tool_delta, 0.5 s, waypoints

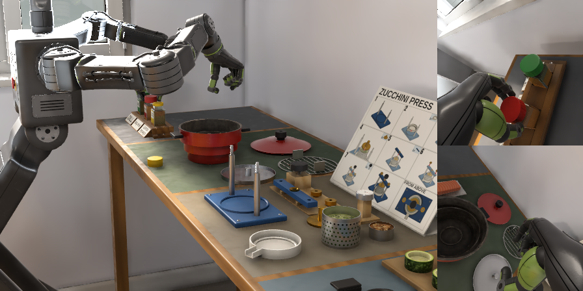R 15 377 1935, 0 100 0, 73 0 68, 30, tips 16 16 107, 16 78 107, 6 43 75, -10 40 66, -21 39 59. L -253 498 2485, 0 100 0, 94 0 -33, 45, tips 15 -16 125, 24 -77 126, 6 -77 126, -10 -41 66, -22 -39 60. Base. Camera 611, 0 27 96, 100 1 0

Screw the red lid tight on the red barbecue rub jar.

R500500500500500500501t500499500i500500500m500500500r500500499l499500499 L501498500500500530478t502474493i499512497m500513496r500500497l501499497 B500500500
